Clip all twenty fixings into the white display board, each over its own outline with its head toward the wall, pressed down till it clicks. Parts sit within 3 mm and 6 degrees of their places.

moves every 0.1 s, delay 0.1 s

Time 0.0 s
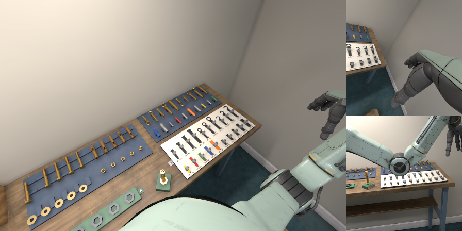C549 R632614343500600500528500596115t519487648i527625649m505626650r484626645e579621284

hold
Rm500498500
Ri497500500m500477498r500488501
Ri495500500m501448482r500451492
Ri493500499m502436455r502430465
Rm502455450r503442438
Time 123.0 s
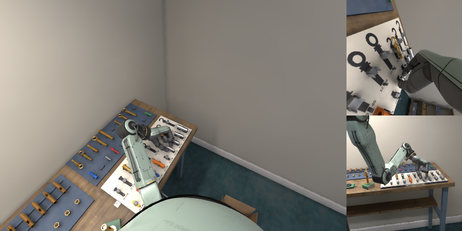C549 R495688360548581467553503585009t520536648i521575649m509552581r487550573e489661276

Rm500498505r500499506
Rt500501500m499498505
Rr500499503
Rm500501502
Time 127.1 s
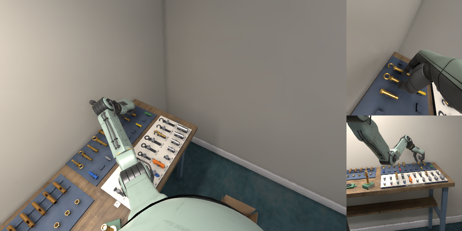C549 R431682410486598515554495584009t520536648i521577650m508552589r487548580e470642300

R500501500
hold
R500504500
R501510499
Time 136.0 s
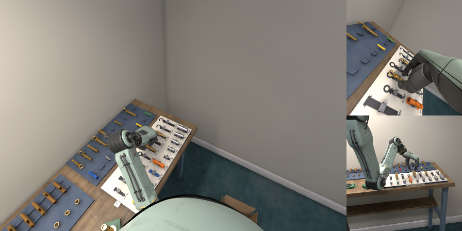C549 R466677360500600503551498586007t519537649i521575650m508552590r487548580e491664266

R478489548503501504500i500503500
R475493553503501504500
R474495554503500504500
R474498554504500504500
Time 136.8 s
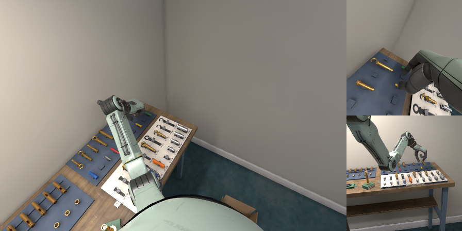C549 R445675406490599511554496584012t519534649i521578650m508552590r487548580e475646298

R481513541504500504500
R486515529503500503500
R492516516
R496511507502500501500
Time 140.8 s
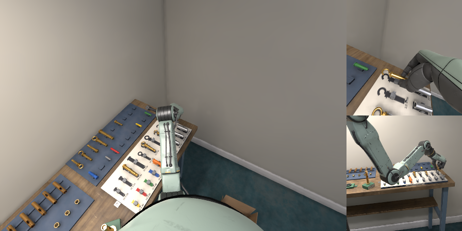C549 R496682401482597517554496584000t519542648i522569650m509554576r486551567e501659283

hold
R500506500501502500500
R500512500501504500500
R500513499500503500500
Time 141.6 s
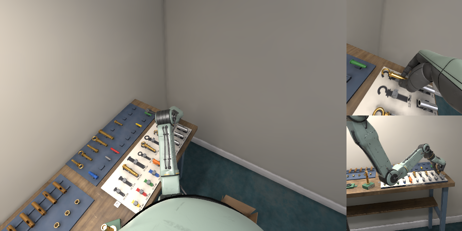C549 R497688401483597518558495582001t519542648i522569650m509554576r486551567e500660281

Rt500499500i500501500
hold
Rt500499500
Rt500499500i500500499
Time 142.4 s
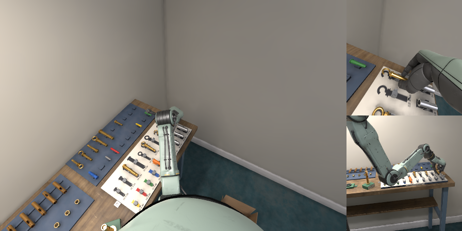C549 R497688401483597518557495582008t519537648i521573650m509554576r486551567e500660281

Ri500502500m500499508
Rm500499505r500499506
Rm499499508r500499507
Rm499500506
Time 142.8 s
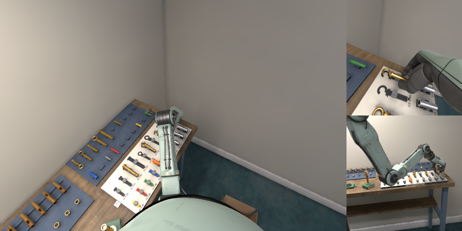C549 R497688401483597518557495582008t519537648i521575650m508552583r487549576e500660281

Rm499500506
R500498500499500500500m500500503
R499489500496499497500m500500502r500500501
R496480500492497494500
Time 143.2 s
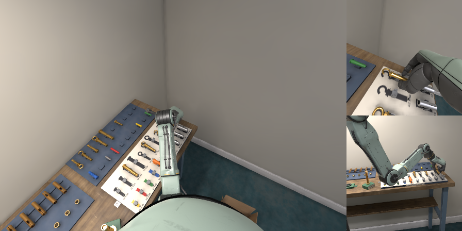C549 R497686401485598515557496582008t519537648i521576650m508552589r487548579e500659283

R488484498487495490500
R482493495485494488500
R486500496490496492500
R495504498
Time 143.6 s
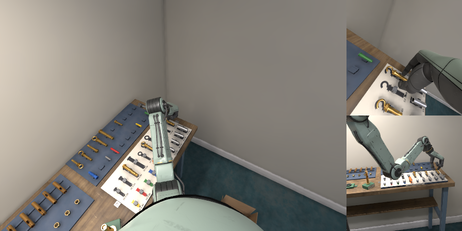C549 R492682398498600497551503586008t519537648i521576650m508552590r487548580e496654292

R501508499
R502511500
R502514500
R502517499i499503501
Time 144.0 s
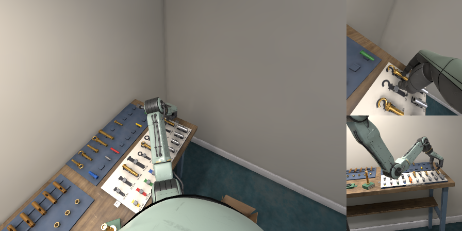C549 R492684400498600499551502586006t519537648i522572649m508552590r487548580e495655293

R501517498i499505502
hold
Ri498508503
Ri498509503
R500514497i498511503
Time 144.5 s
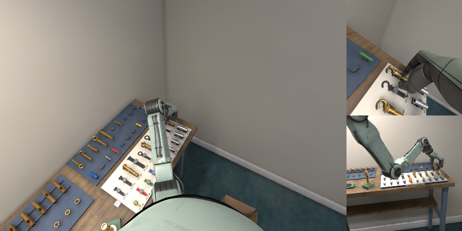C549 R492684400498600500551501586005t519537648i522570649m508552590r487548580e496655292

R500503497i498512503
R499490499t501499500i498513502
R492483507499501500500t500499500i498511501
R480481514501501499500i500500499
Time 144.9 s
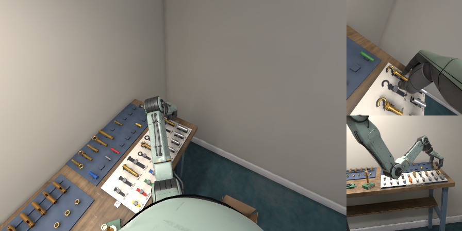C549 R490680400498600498551503586012t519536648i520583651m508552590r487548580e494653293

R469486520501501498500i501495499
R461493526502501498500i501494499
R458499529503501499500
R459503528503501499500
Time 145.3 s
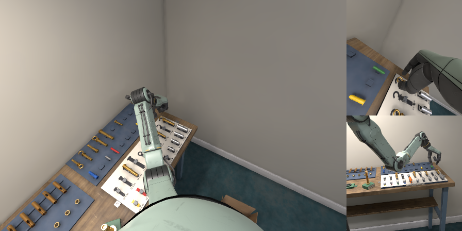C549 R475676411501600501553499585010t519536648i521578650m508552590r487548580e486645303

R463507525503502499500
R469510520503501499500
R479513514503500499500
R488513508
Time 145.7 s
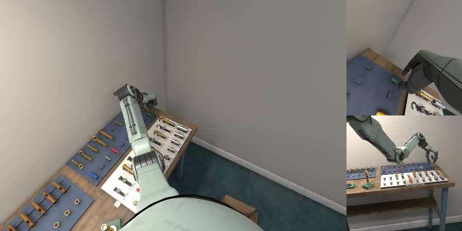C549 R462680420503600504554495584010t519536648i521577650m508552590r487548580e478637311

R496509503
R499503501
hold
hold
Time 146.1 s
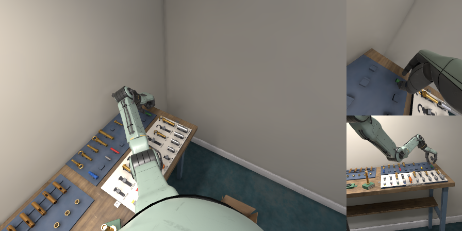C549 R460683421503600505554495584010t519536648i521577650m508552590r487548580e477637311

R500508500500501500500
R501515500
R501515500
R500511500i500499500
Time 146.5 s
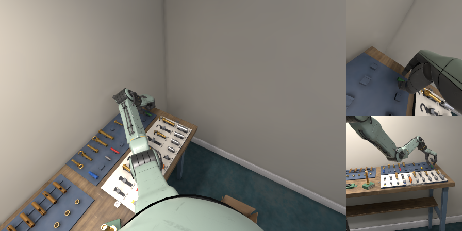C549 R460687421503600504555495584010t519536648i521577650m508552590r487548580e477637311

R500507500t500503500i500496500
R500504500i500496500
R500502500t500504500i500495500
Rt500504500i500495500
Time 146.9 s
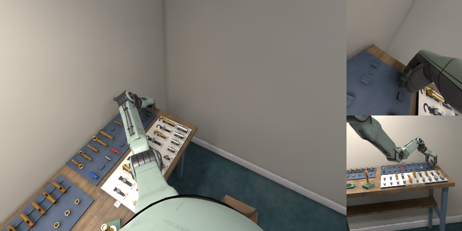C549 R460690421503600504555495584005t519539648i521573650m508552590r487548580e477637311

Ri501495500
Rt500501500i501495500
Ri500499500
Rt500504499i500496499m500500499r500500499
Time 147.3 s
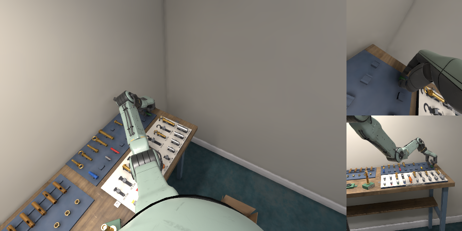C549 R460690421503600505555495584001t519540649i522569651m508552590r487548580e477637311

Rt501507498i501494498m500500496r500500496
Rt501507498
R501499498t501508498i501493498m500500496r500500496
R501490494t500506499i500495498m500500496r500500497
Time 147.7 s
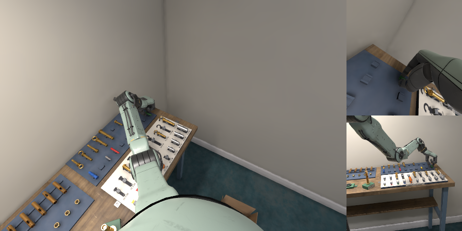C549 R460689421503600505555495584000t520542648i522568650m508552586r487548575e477637310

R501480487m500500496r500500497
R502478476i501494498m500500496r500501497
R503480467t501507498i501493498m500500496r500501497
R504483461t501509497i501491497m500500496r500501497
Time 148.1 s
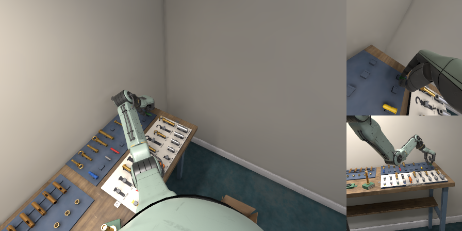C549 R461681411503600505555494584000t519542649i522568650m508553580r487549571e479644303

R505486456t502510497i502490497m500500497r500501497
R505489450t502512496i502488496m500501497
R505491445r500501498
R505492443r500501499
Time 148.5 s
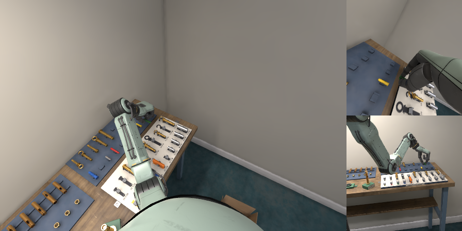C549 R463675390502600506555494584000t520543648i522568650m508554577r487551568e483655287

R505494442
R506497442
R506499442
R506500441
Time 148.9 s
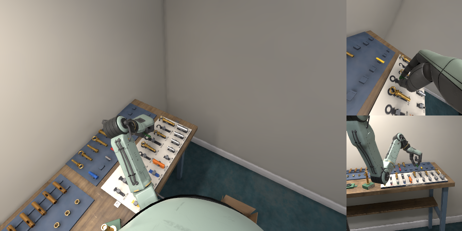C549 R465673364503600506555494584000t520543648i522568650m508554576r487551568e488662270

R506502441
R506504442
R505506442
R505508443
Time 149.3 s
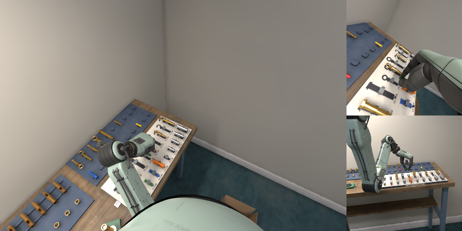C549 R468674338503600506555494584000t520543648i522568650m508554576r487551568e498667251

R506511448
R505513455
R503515469
R501515483
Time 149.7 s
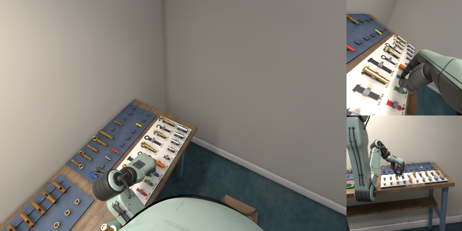C549 R469680320503600506555494584000t520543648i522568650m508554576r487551568e509667238

R500511493t502510497i502490496
Rt501506499i501494498
Rt501505499i500495499
Rm500500501r500500501
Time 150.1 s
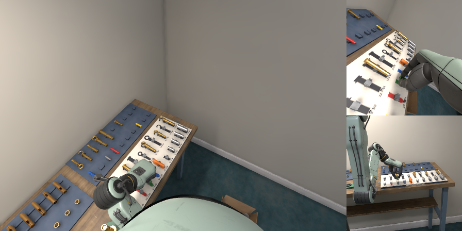C549 R469682317503600505555495584000t520542649i522568650m508554576r487551568e512667236

Rm500500502
Ri501494498r500500502
R500501500
R501506500500503500500
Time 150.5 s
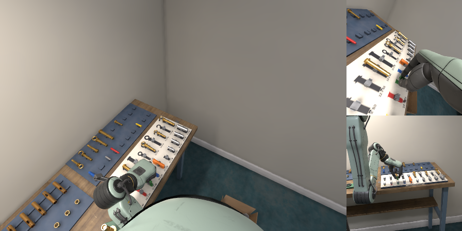C549 R469682317503600504555495584000t520542649i522568650m508554578r486551570e512667236

R501511500500505500500
R500511500
R500509500t501505499i501495499m500499501r500499501
R501506500
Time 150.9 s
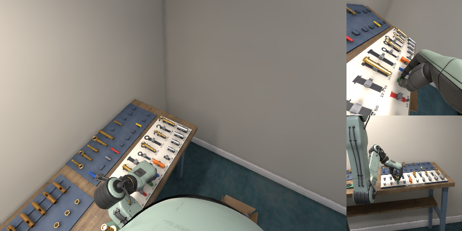C549 R470687317503600504558495581000t520542649i522568650m508553578r487551570e512667236

R501503499t501503499i500496499m500500501
Rt500501499i500499499m500501500r500501500
Rt500499500i500500499m500501499r500501499
Ri500501500
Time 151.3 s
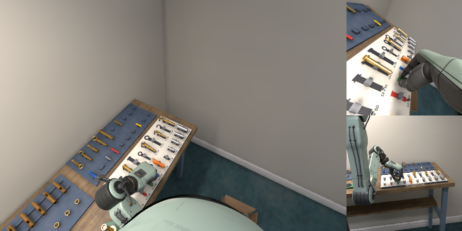C549 R470688317503600504558495581001t520541648i522569650m508554579r486551570e513667235

Rt500499500
Rt500499500i500501500
Rt500497500i499503500
Rt500496500i499504500
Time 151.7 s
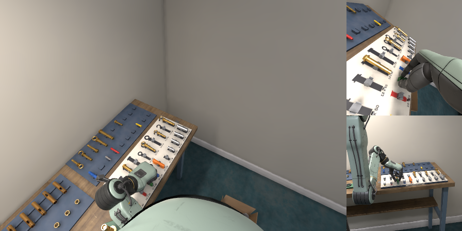C549 R470688317503600504558495581004t519539649i521571650m508554578r486551570e513667235

Rt500498500i499504500m500500502r500499502
Rm500499506r500498505
Rm500500505r500499506
Rm500499507r500499506
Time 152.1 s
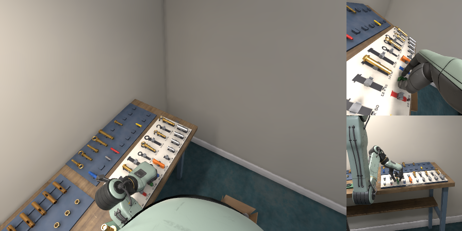C549 R470688317503600504558495581008t519537649i521575650m508553583r487550574e513667235

Rm500498505r500499505
Rm500499504
Rm500500503
R500498500
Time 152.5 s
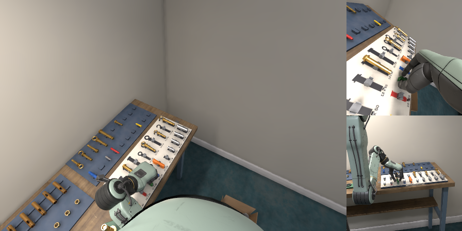C549 R470688317503600504558495581007t519537649i521575650m508552589r487549579e513667235

R501490500500499501500
R501483497499497501500
R503486487498494501500
R505494479498493501500
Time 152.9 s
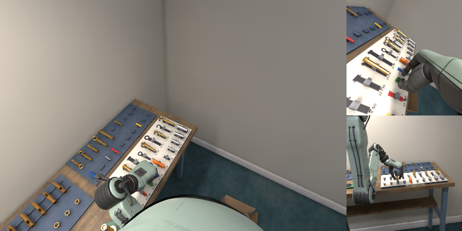C549 R471682315502600503554497584007t519537649i521575650m508552590r487549579e514667234

R504501484
R502505494
R501510499
R501512500
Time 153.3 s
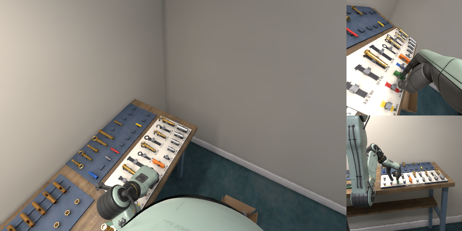C549 R472684311501600503552497586007t519537649i521574650m508552590r487549579e518666231

R501514500499499500500i500501500
R501517500
R500518499i499503501
Ri499505502
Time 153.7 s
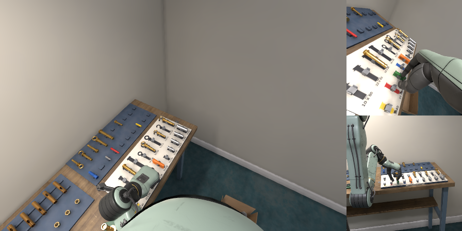C549 R472685312500600505551495586005t519537649i522571648m508552590r487549579e519665231

hold
Ri499507503
R499514498
R499502499i499508503
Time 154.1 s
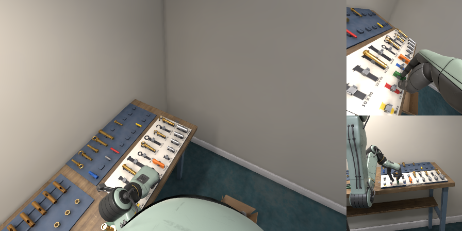C549 R472684312501600506551495586006t519537649i521572649m508552590r487549579e519665231

R500490499
R501488500i498507502
Ri500499499
Ri500496499
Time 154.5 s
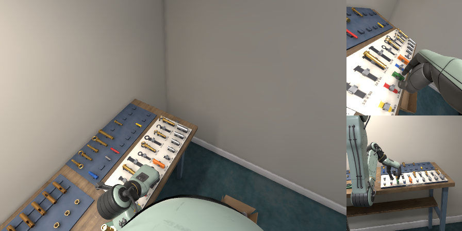C549 R472681310501600502551498586009t519537649i520579652m508552590r487549579e517666232

hold
R499500501
hold
R499499501500499500500
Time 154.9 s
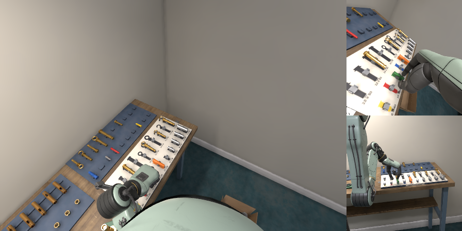C549 R472681310501600502551498586008t519537649i521575651m508552590r487549579e517666232

R494494504500493500500
R487488508500486499500t500499500i500501499
R478488513500477498500
R471491518500469498500
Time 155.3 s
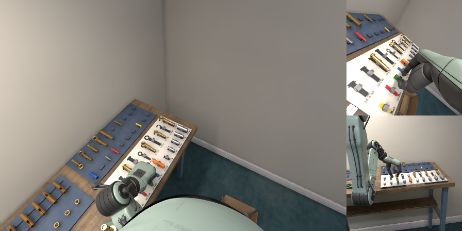C549 R466677314502600502531497595008t519537649i521576650m508552590r487549579e514667234

R469493520500465498500t500499500
R469495519500465498500
R469496519501465499500
R469497520501465499500
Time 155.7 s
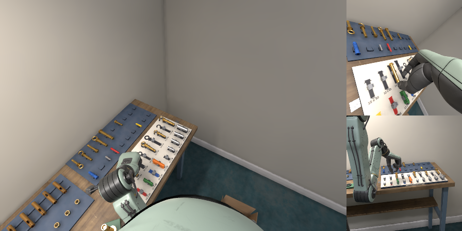C549 R453674323505600503479498598009t519536649i521576650m508552590r487549579e507667239

R469498519501465499500
R469499519502465499500
R469499519502465500500
R469499519502465500500
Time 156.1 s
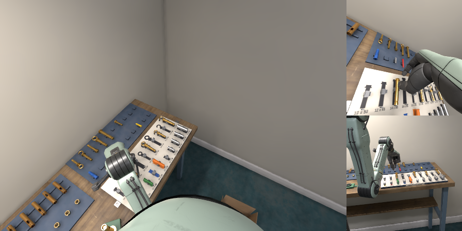C549 R439673332505600508432497573009t519536649i521576650m508552590r487549579e499667250

R469500519502465500500
R469501519502465500500
R469501520502465500500
R470502520502465501500
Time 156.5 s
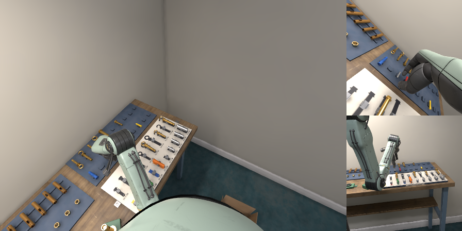C549 R426674340501599513404497528009t519536649i521576650m508552590r487549579e491664266

R470503520501465501500
R470503519501465501500
R471503518502467501500
R473504517502469502500
